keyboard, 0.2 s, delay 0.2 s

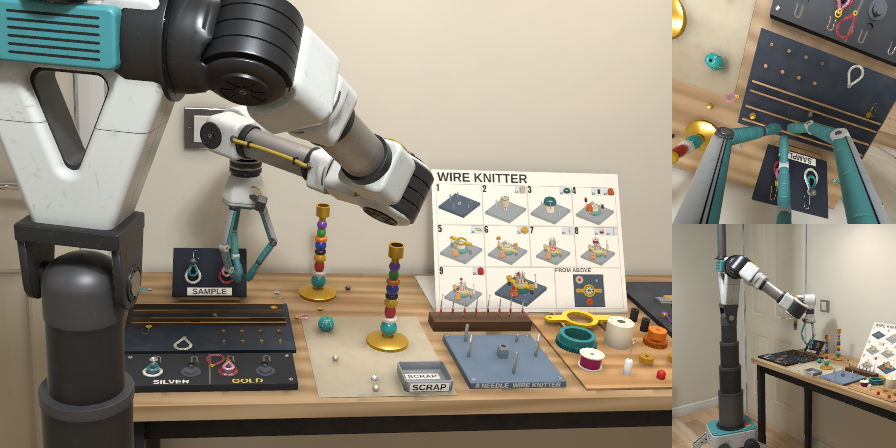R -139 631 1462, 0 100 0, -100 0 6, 11, tips 0 -12 199, 10 6 199, -10 6 199. Base. Camera 720, 2 33 94, 100 -7 0

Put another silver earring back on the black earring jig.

> d7 f3 w12 e4
